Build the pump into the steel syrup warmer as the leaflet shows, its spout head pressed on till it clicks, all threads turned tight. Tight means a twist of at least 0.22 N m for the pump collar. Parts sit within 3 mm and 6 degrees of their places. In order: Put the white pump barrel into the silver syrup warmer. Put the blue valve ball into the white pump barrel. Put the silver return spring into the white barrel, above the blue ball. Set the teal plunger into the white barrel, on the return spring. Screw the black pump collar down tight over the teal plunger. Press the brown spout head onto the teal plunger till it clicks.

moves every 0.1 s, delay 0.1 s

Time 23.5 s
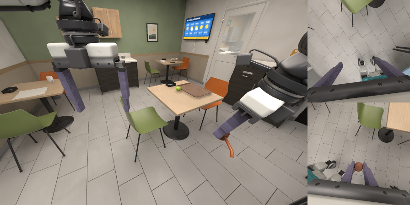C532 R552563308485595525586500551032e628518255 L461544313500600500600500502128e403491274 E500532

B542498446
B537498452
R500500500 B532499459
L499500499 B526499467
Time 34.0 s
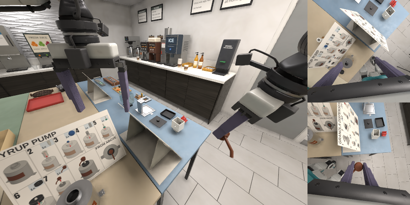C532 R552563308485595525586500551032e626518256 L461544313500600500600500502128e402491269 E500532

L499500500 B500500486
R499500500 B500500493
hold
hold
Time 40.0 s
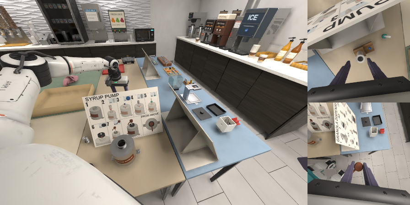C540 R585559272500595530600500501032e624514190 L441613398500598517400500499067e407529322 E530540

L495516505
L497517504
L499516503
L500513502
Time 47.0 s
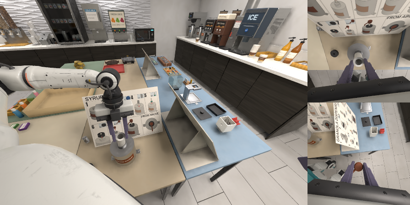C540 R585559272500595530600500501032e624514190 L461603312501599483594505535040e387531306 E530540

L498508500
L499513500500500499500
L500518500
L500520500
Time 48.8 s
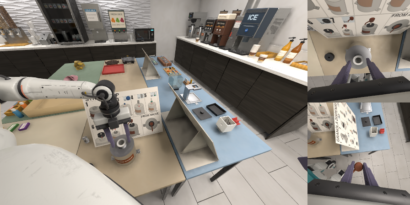C540 R585559272500596530600500501032e624514190 L460610312505599484594500535060e385534304 E530540

L492465521501488500500
L488459532502482500500
L485456538502479501500
L483456541503478501500
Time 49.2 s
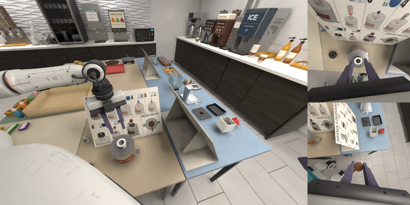C540 R585559272500595530600500501032e624514190 L456593324509599489582499557036e382534300 E530540

L482459544502477501500
L481464547501476501500e507488506
L480470551500476501500
L478477554499477502500
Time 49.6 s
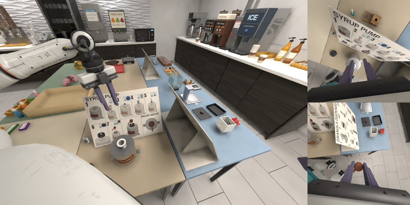C540 R585559272500595530600500501032e624514190 L447577345512599493557499582036e384530302 E530540

L476486556497478502500
L476493557496479502500
L477499557495480501500
L478506553496481501500e530486523
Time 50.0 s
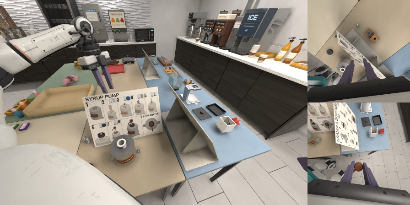C540 R585559272500595530600500501032e624515190 L437573369513599489528506596036e394524311 E530540

L480512548497481502500e532489522
L481515544498480502500
L482528540499477501500
L483544536501474501500
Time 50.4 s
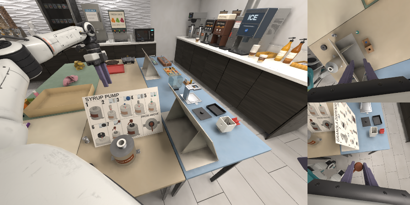C540 R585559272500595530600500501032e624515190 L428580387517598488498512599036e408522321 E530540

L486556526503473502500
L490562514505475502500
L494564505506476502500
L496564501507477502500
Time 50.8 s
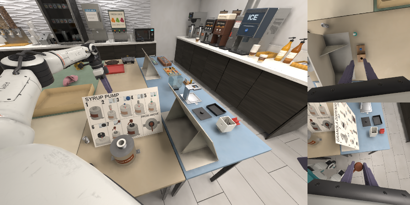C540 R585559272500595530600500501032e624515190 L424605394517599500460507591036e404532320 E530540

L497560499506481501500
L498555499505485501500
L500542500503490501500e499508500
L502528501502495500500
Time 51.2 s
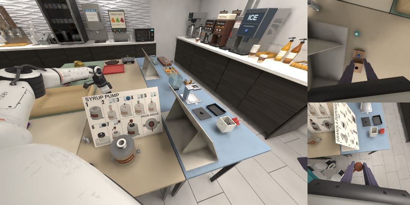C540 R585559272500596530600500501032e624515190 L423628394514599509440501580036e400538318 E530540

L502514502
L500506500
hold
hold
L500506500
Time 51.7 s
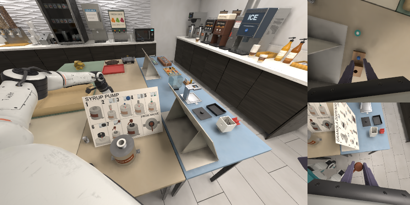C540 R585559272500595530600500501032e624514190 L424631395514598511439500579036e401539318 E530540

L501513500
L501517501
L501517501
L502515501
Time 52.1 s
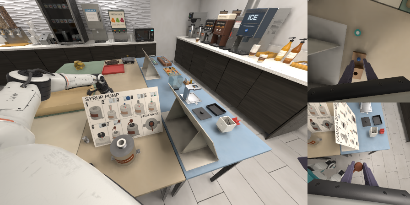C540 R585559272500595530600500501032e624514190 L424637395514598511439500579036e403542320 E530540

L502512501
L500506501
L501502501
hold
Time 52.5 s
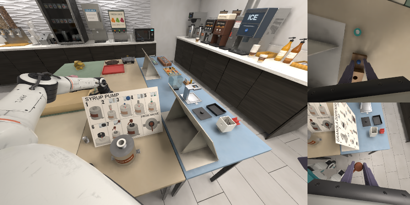C540 R585559272500596530600500501032e624514190 L425641395514598511439500579036e405543320 E530540

L500500500500500500464
hold
hold
hold
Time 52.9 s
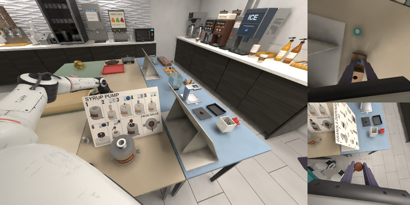C540 R585559272500596530600500501032e624514190 L425641395514598511439500579018e405543321 E530540

hold
hold
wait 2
L500490500
L500477500500501500500
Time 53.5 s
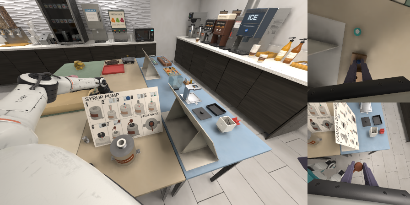C540 R585559272500596530600500501032e624514190 L425640395514598511439500579016e404542320 E530540

L501464498500506501500
L502454495500512501500
L503445492500518502500
L503441491499523502500
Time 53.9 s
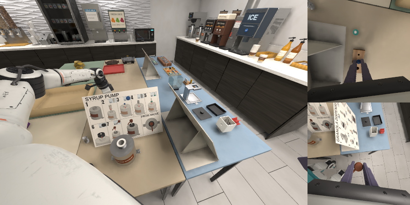C540 R585559272500596530600500501032e624514190 L425620393514599510453498588016e398535316 E530540

L504439490499525503500
L504439489499525503500e498479496
L505439487499526503500e500479497
L508441482499529502500
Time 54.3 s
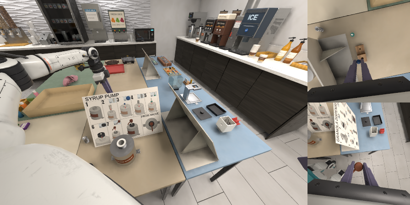C540 R585559272500596530600500501032e624514190 L427593389513599505489497599016e396527314 E530540

L512450472499532502500
L516460461498535502500
L520473452498536502500
L523486445498536502500
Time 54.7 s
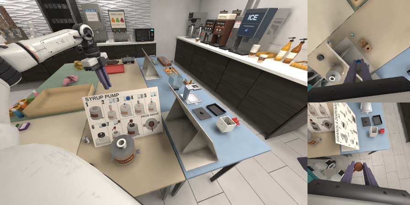C540 R585559272500596530600500501032e624515190 L434576373510600499539497592016e392525310 E530540

L524498442497535501500
L525506441496535500500
L524514442496535500500
L523521443496534500500
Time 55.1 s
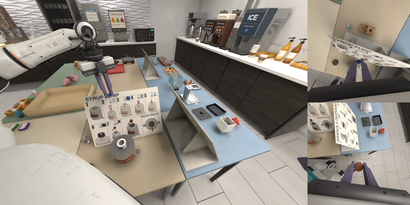C540 R585559272500596530600500501032e624514190 L444577348505600492580500560016e387528305 E530540

L523528446495534499500
L522533449495534499500
L520538451496533499500
L519540454496531498500e504501504
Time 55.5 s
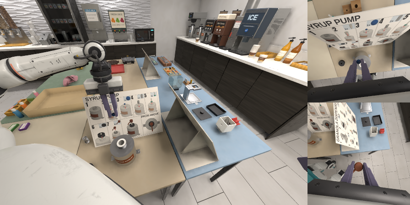C540 R585559272500596530600500501032e624514190 L454591327499599487599502514016e386531305 E530540

L517539459496528498500e506499507
L514535466497524498500
L508529478497515499500
L503521490498506499500
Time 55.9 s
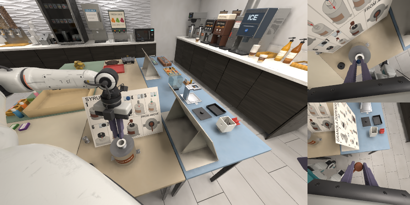C540 R585559272500596530600500501032e624514190 L459606312496598483598501480016e389531308 E530540

L501512497
hold
hold
hold
L500504501
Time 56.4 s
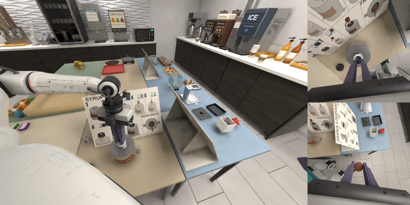C540 R585559272500595530600500501032e624515190 L460609312496598482598500479016e389532309 E530540

L500508501501500500500
L500508500
L500506500
hold
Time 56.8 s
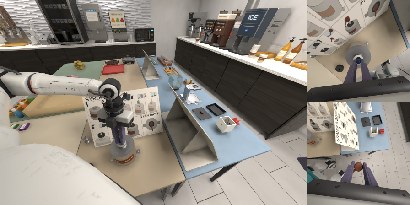C540 R585559272500596530600500501032e624515190 L460612312496598483598500479016e390533309 E530540

L500501500
hold
hold
L500500500500500501514
hold
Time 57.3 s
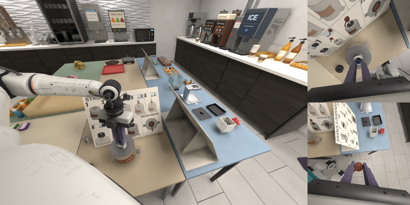C540 R585559272500595530600500501032e624515190 L460613312496598483598500479016e390533309 E530540

hold
hold
hold
hold
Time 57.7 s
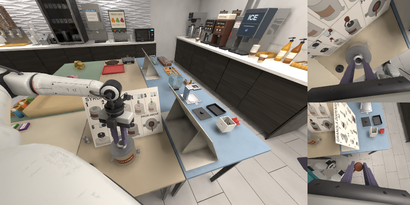C540 R585559272500596530600500501032e624515190 L460613312495598483598501479030e390532309 E530540

L500495500
L499485500500499499500
L489485503500492499518
L473496507499481499500
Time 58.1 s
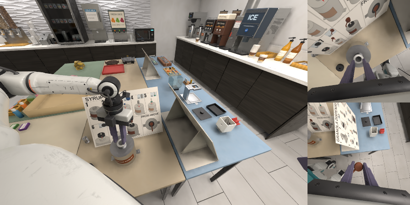C540 R585560272500595530600500501032e623515190 L458608312497599483599500484048e387533306 E530540

L461505509498471499500
L455510511499467499500
L455510511499465499500e473524447
L459506509499465499500
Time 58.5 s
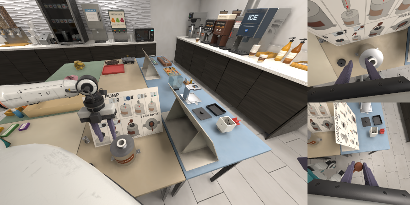C540 R585559272499595530600500501032e624515190 L439611317508598482595498531048e373542284 E530540

L464502508499465499500
L467499506499465500500
L471497506499465500500e494513466
L472497506499465500500e497512470
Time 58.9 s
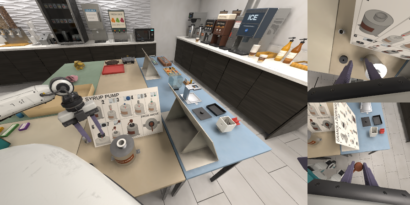C540 R585559272500596530600500501032e624514190 L425611319519597488565497576048e369549267 E530540

L469501508499465500500e498511470
L465506510499465499500e500510473
L461512514499465498500e501509477
L457518517499465497500e501507479
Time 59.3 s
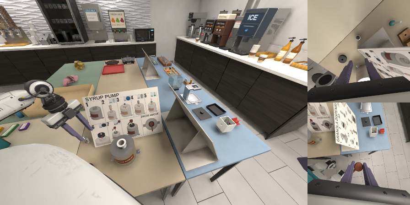C540 R585559272500595530600500501032e624515190 L410613324525597498517498599048e369553255 E530540

L458522517499467497500e502508485
L463525516499471498500e502508491
L475524513500479499500e502507496
L490522507500490500500
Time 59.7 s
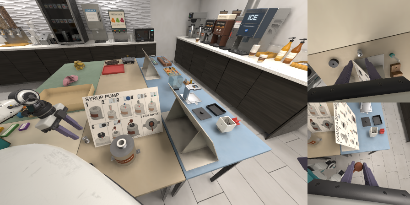C540 R585559272500595530600500501032e624515190 L394624330528596507474500597048e369557250 E530540

L499515503500497500500
hold
L501501501
hold
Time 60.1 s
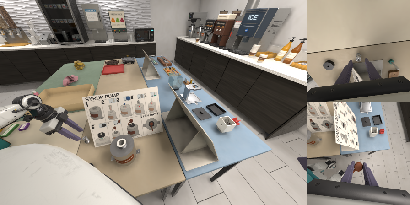C540 R585559272500595530600500501032e624514190 L394628331528596508472500596048e369557251 E530540

hold
L502506500
L503513500
L504516500
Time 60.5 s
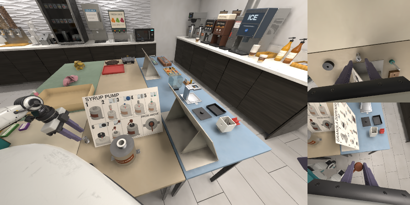C540 R585559272500595530600500501032e624514190 L395631331528596508472500596048e369557251 E530540

L505517501e502507501
L504515501e502507501
L503512500
L502506500
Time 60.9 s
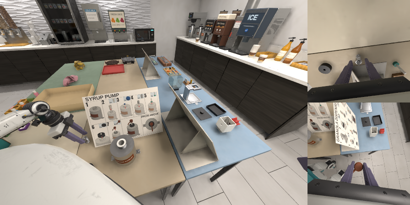C540 R585559272500596530600500501032e624515190 L396637331528596508472500596048e370559252 E530540

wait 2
L500500500500500500460
L500500500500500500460
L500500500500500500460
hold
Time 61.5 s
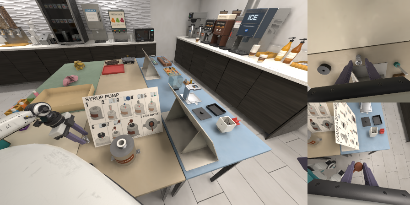C540 R585559272500596530600500501032e624515190 L397637331528596508472500596042e370559253 E530540

L500500500500500500460
L500500500500500500476
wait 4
L500490500
L503480499500501500500
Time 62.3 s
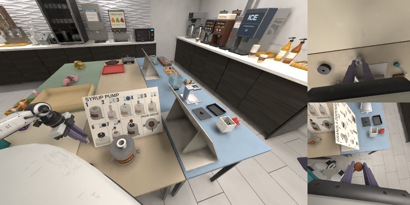C540 R585559272500596530600500501032e624515190 L397637331528596508472500596024e370559252 E530540

L515474494499510501500
L529471489497520501500e498492513
L540471485496528501500e498490521
L546473484495533502500e499489531
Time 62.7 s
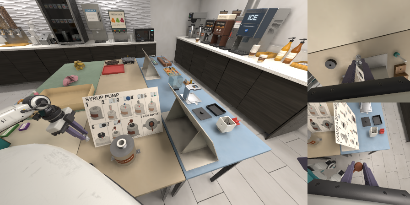C540 R585559272500596530600500501032e624515190 L405625328527596501492502600024e369555257 E530540

L547475485496535503500
L545478488497535502500
L543481491498534502500
L541483493499534503500
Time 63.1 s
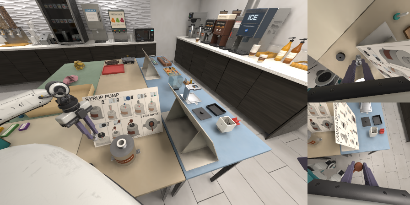C540 R585559272500596530600500501032e624514190 L425615323518597484543507590024e370547275 E530540

L542482493499534502500
L543481492498534502500
L544479488496534502500
L544478485495534502500
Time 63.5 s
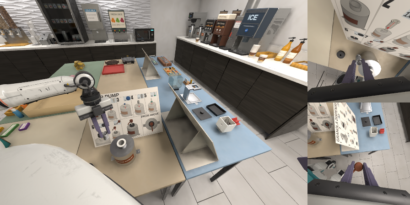C540 R585559272500596530600500501032e624514190 L444607319503597476582512556024e381536299 E530540

L541479485494531501500e544469546
L535484486494526501500
L522497492497517501500
L509509496498508500500
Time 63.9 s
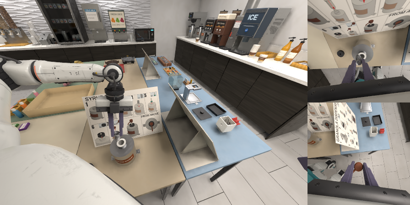C540 R585559272500596530600500501032e623514190 L460599313488595470597518515024e398525315 E530540

L502509499499502499500
hold
hold
hold
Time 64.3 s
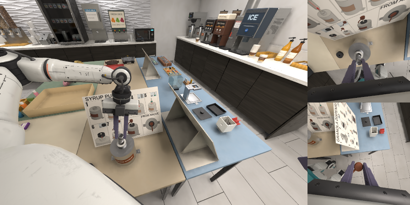C540 R585559272500595530600500501032e624514190 L462601313487594469598517511024e399525316 E530540

L499504500
L498507500
L498507499
L499505500
